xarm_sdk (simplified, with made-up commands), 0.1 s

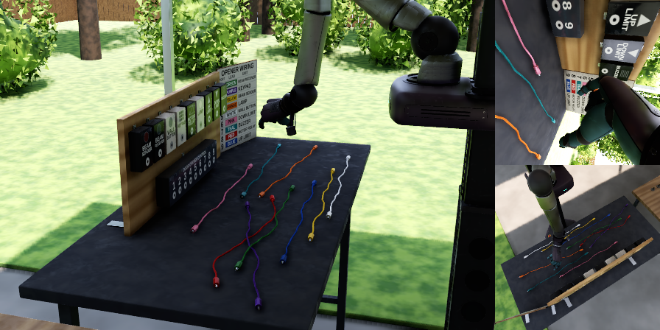R 521 -254 147, 0 -78 -63, 100 0 0, 58, tips 15 -3 125, 15 96 126, 6 44 74, -10 40 66, -21 39 60. Base. Camera 82 1642 645, 26 -92 -31, -96 -27 0
arm.set_servo_cartesian([521.3, -253.9, 147.0, 180.0, 51.0, 90.1])
arm.set_gripper_position(517)
arm.move_thumb(15.3, -3.5, 124.8)
arm.move_index(15.4, 96.2, 125.8)
arm.move_middle(6.3, 43.7, 74.2)
arm.move_ring(-10.2, 40.2, 66.0)
arm.move_little(-21.2, 39.3, 59.9)
base.move(0.0, 0.0, 0.0)

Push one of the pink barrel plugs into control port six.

arm.set_servo_cartesian([562.6, -253.7, 116.0, 180.0, 51.0, 90.2])
arm.set_gripper_position(459)
arm.move_thumb(15.3, 5.5, 125.6)
arm.move_index(15.4, 87.3, 126.6)
arm.move_middle(6.3, 43.7, 73.2)
arm.move_ring(-10.2, 40.2, 64.9)
arm.move_little(-21.2, 39.3, 58.4)
base.move(-0.2, -0.1, 0.0)
